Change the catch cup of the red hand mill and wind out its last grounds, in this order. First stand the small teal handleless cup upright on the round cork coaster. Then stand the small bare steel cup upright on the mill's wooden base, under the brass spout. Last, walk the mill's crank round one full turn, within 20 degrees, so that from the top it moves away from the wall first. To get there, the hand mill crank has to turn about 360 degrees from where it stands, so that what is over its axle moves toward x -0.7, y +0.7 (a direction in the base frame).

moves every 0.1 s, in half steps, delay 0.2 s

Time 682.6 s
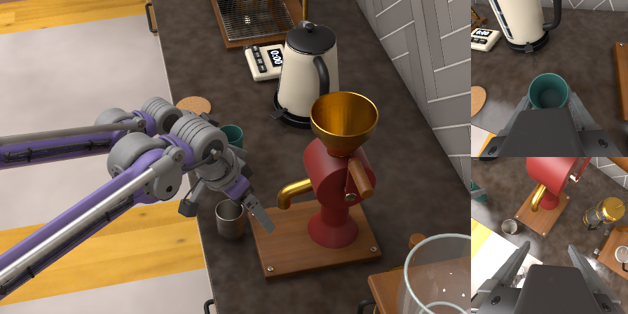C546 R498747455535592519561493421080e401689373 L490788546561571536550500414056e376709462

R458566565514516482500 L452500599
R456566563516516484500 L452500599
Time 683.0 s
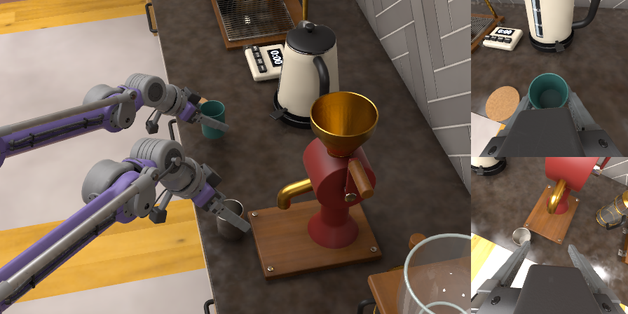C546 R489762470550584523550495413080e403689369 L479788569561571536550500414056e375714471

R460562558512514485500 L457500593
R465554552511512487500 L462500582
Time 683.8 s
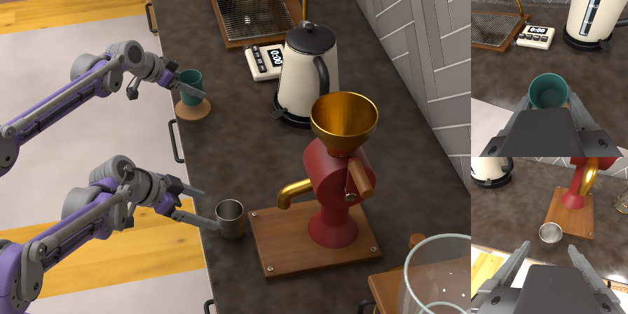C546 R476781487566571525535500406080e413689384 L466788597561571536551500414056e373729487

hold
R508508503 L500506500
R519520506 L500512500
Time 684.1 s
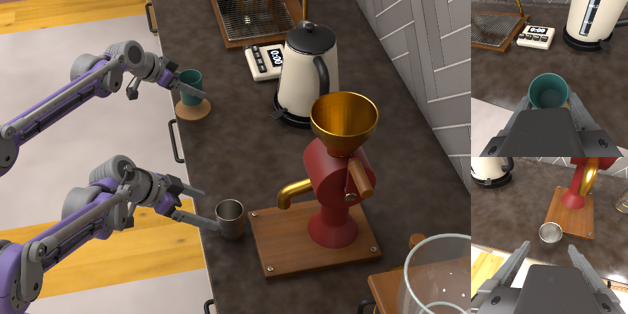C546 R476781487566571525535500406080e413689384 L466788597561571536551500414056e373729487

R531534511 L500520500
R540542514 L500524498
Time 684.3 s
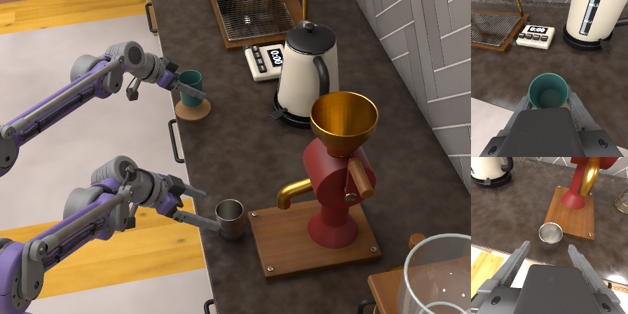C546 R478782488566571525535500406080e414689384 L466789597561571536551500414056e373729487

R542546516 L498522498
R542544516 L498516498
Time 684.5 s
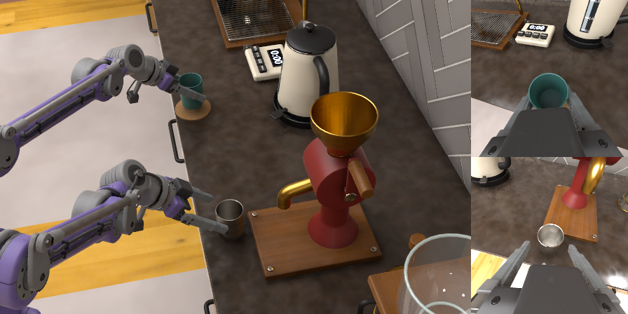C546 R481786489566571525535500406080e415690388 L466792597561571536551500414056e374730487

R533536513 L500508500
R521524508 L500504500
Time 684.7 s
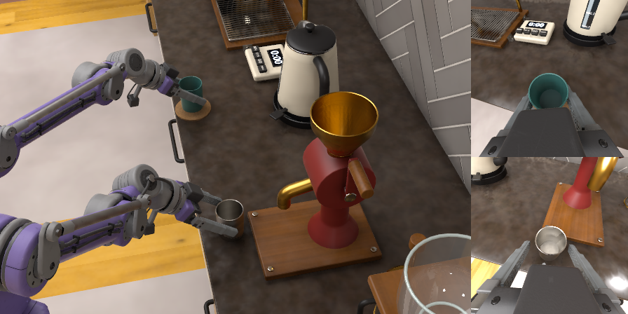C546 R486792491566571525535500406080e417691394 L466794596561571536551500414056e374730487

R510512503 L500502500
L500502500
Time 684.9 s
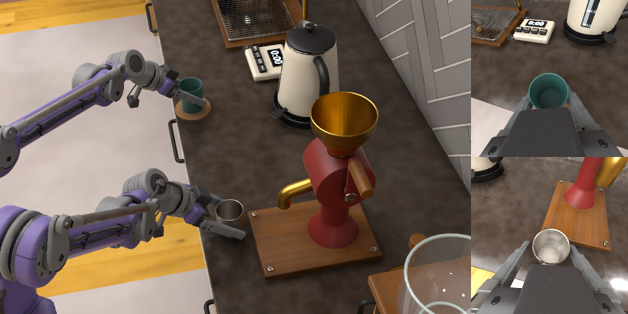C546 R490795492566571525535500406080e419693399 L466794596561571536551500414056e374730487

hold
R498498500500500500460 L500502500500500500524
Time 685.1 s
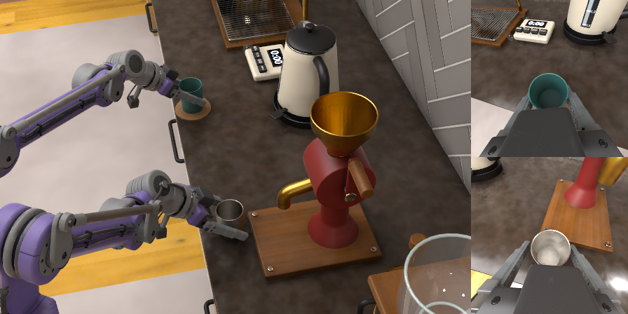C546 R490796492566571525535500406080e420693400 L466794596561571536551500414056e374730487

R500498500500500500460
R500500502500500500460
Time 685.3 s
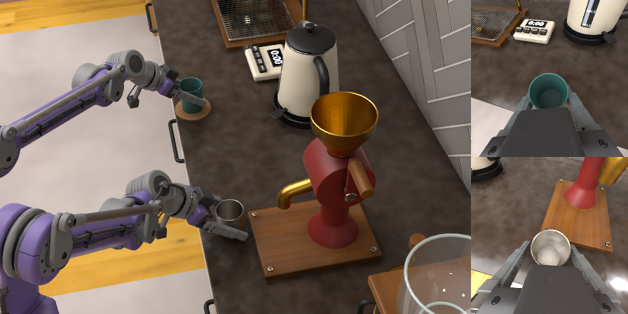C546 R490796492566571525535500406080e420693400 L466794596561571536551500414056e374730487

R500500500500500500460
R500500500500500500490
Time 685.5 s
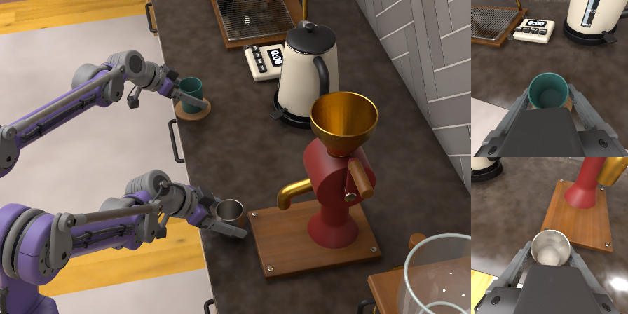C546 R490796492566571525535500406060e420693400 L466795596561571536551500414079e374730487

R500500500500500500490
R500500500500500500490
R500492500 L496494496
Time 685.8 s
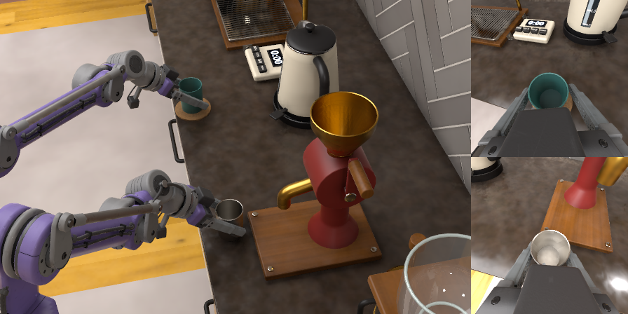C546 R490796492566571525535500406056e420693400 L466795596561571536551500414080e374730487

R500482500 L487484491
R504468498 L472470485
